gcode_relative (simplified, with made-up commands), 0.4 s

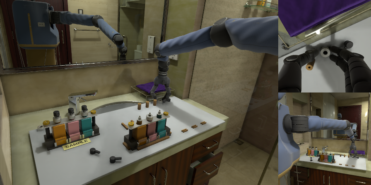R 932 -689 844, 0 0 -100, -59 -80 0, 34, tips 0 -29 176, 15 27 178, -15 27 178. Base. Camera 192 242 1348, 67 -65 -37, -68 -73 6

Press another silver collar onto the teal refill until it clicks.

G91 G1 X-0.5 Y0.4 Z-5.4 A0.0 B0.0 C0.0 S21.1
M100 (thumb) 0.0 5.0 -1.7
M100 (index) 0.0 -3.7 -1.2
M100 (middle) 0.0 -4.7 -2.2
